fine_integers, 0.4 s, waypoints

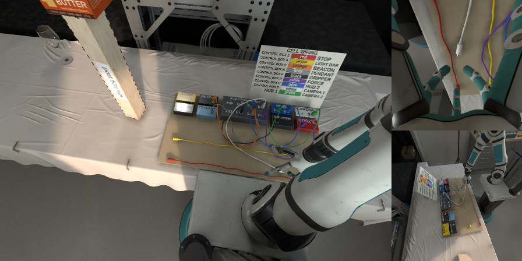R 297 -175 94, -2 6 -100, 44 -90 -6, 135, tips 0 -118 127, 112 -37 129, 13 18 146, -50 69 147, -21 -7 147. Base. Camera 5 196 870, 46 8 -88, 17 -99 0
29653,-17528,9359,-30017,-6966,179,13485,0,-11833,12692,11160,-3658,12919,1299,1801,14648,-5042,6935,14673,-2082,-745,14675,0,0,0

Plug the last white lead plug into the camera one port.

30364,-15811,3873,-31681,-4220,752,13483,0,-11835,12655,11164,-3654,12918,1299,1813,14645,-5024,6896,14675,-2119,-819,14702,1,-9,-3
